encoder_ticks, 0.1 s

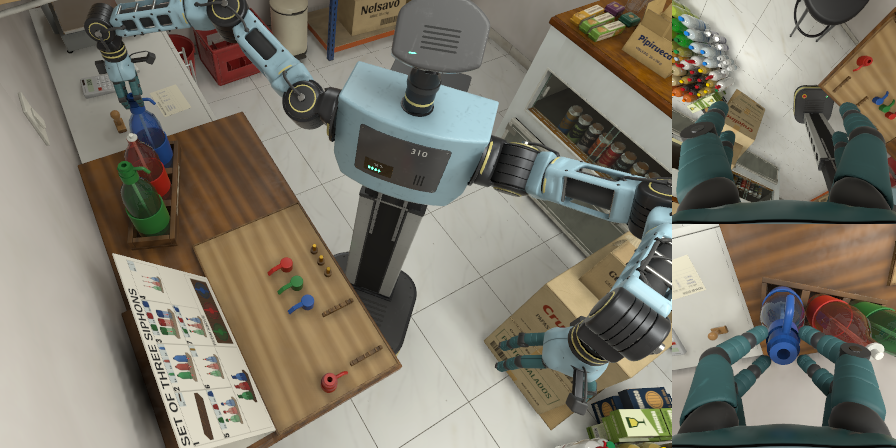R joints 56 127 -84 63 -61 81 75, 65 -755 292, 1 1 -100, 77 64 2, 31, tips 19 -24 131, 19 23 131, -19 23 131, -19 -23 131. L joints 143 56 -126 88 117 -101 116, 465 346 445, 0 0 -100, 0 -100 0, 112, tips 19 66 131, 19 -66 131, -19 -66 131, -19 66 131. Torso joints 840. Base. Camera 780 47 1165, -52 -14 -84, -35 94 7
2683,3490,1096,2766,1353,2965,2906,31,19,-24,131,19,23,131,-19,23,131,-19,-23,131,3676,2689,611,3053,3374,897,3363,112,19,66,131,19,-66,131,-19,-66,131,-19,66,131,840,0,0,2048

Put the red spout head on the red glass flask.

2661,3542,1155,2850,1341,2986,2946,33,19,-25,131,19,25,131,-19,25,131,-19,-25,130,3676,2689,611,3053,3374,897,3362,112,19,66,131,19,-66,131,-19,-66,131,-19,66,131,840,0,0,2048
